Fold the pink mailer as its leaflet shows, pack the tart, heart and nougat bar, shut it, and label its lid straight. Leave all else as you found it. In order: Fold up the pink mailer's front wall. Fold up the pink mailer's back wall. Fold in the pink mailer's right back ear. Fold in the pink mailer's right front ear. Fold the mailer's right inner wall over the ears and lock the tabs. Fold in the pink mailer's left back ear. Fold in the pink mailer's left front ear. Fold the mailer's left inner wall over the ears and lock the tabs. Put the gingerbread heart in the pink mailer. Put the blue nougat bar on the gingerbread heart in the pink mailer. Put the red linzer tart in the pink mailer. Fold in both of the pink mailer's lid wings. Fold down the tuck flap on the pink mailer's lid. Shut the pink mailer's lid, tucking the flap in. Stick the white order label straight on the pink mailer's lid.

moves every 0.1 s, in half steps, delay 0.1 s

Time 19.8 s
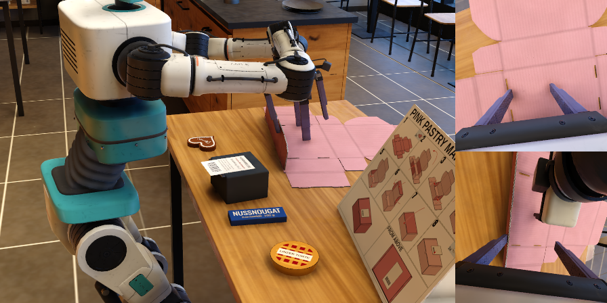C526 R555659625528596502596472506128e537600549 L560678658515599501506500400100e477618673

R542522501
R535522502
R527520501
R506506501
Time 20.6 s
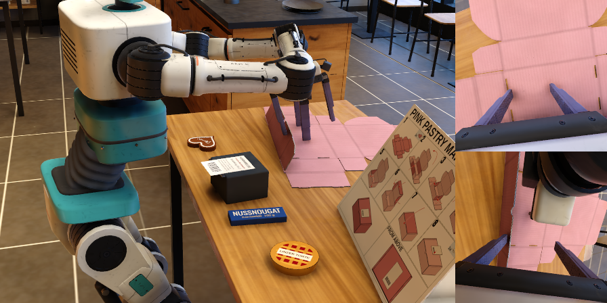C526 R557659625529596502595471507128e537600549 L560678658515599501506500400100e477618673

R456510500499500514500
R453522500498500520500
R450528499497500525500
R450534499497500528500
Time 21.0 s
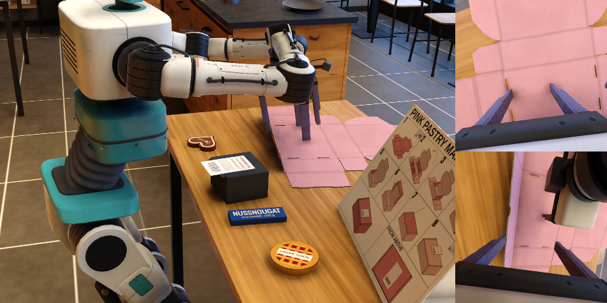C526 R547662624518598501598482507128e537601549 L560678658515599501506500400100e478618673

R456538500497500525500
R469544500500500518500
R483548501500500513500e497518497
R494548499e497516500
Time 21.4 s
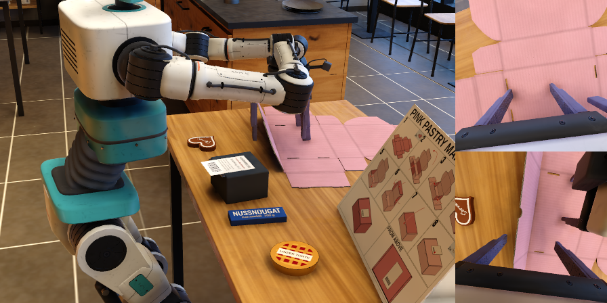C526 R537671624501600500600499507128e536608549 L560678658515599501506500400100e478618673

R501542502
R503526503
hold
hold
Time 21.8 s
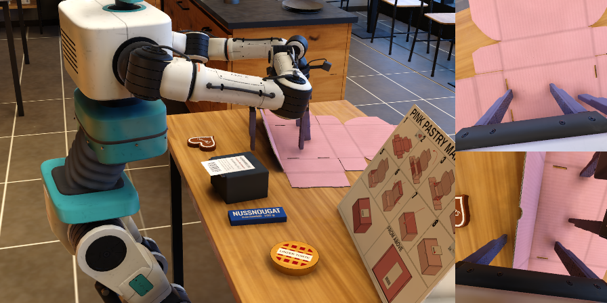C526 R537677624500600500600500507128e535610549 L560678658515599501506500400100e478618673

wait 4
R504504502
R504506502
hold
R503504500
hold
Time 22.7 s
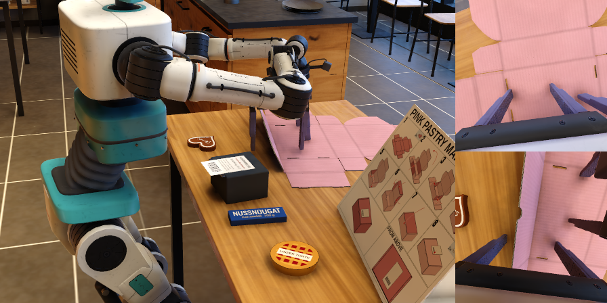C526 R537677624500600500600500507128e535611549 L560678658515599501506500400100e478618673

R503502500500500500460 L497534503500500503460
R504504502500500500460 L497514503501500502460
R504504502498500501460 L497488503500500500460
R501500502498500501460 L494464505498494501500e501480514
R498498501500500500460 L489446509495486504500
